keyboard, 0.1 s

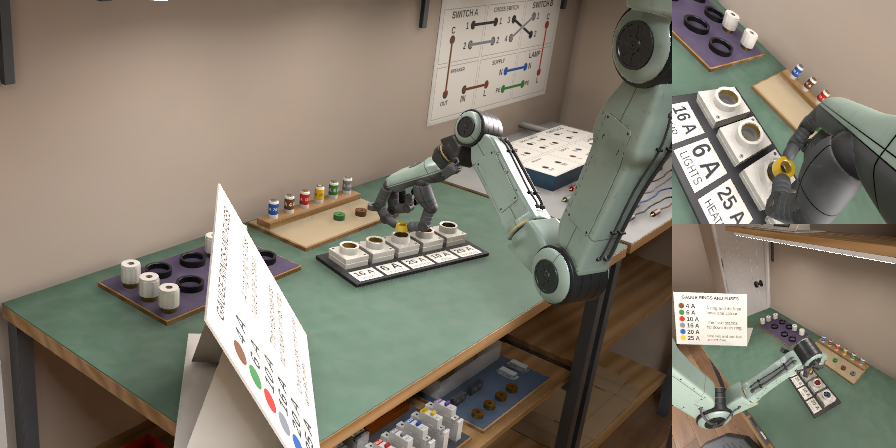R 188 667 1609, 1 100 0, -88 1 48, 10, tips 22 35 129, 24 75 130, 8 54 76, -13 51 67. Base. Camera 723, 3 38 92, 100 -8 0

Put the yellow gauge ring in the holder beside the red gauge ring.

> f4 x10
